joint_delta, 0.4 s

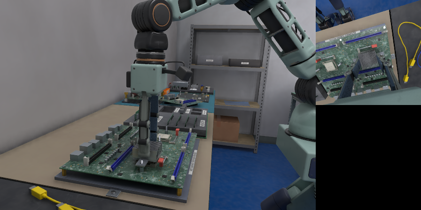R joints -5 36 41 87 -25 66 51, 485 288 51, 0 0 -100, 1 100 0, 56. Torso joints 272. Base. Camera 354 792 252, 21 -96 -21, -97 -22 3

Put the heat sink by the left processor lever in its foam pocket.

R530461510486528544462491
